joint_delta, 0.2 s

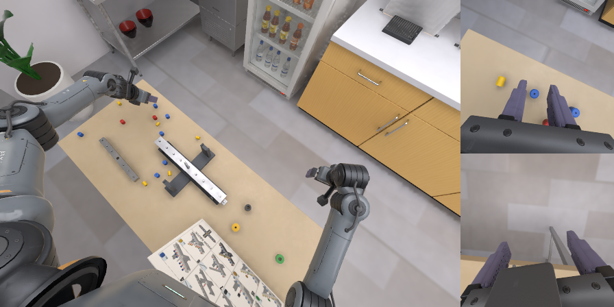R joints 9 -2 1 98 -21 -95 20, 520 -214 964, 21 0 -98, 0 -100 0, 94. L joints 49 61 -74 50 -33 6 -103, 566 624 923, 50 0 -87, -1 -100 0, 35. Torso joints 579. Base. Head 26 69. Camera 210 25 1687, 33 16 -93, 44 -90 0

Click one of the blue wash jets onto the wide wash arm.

R500500501500500500499500 L496487497481508507495500 B500500500
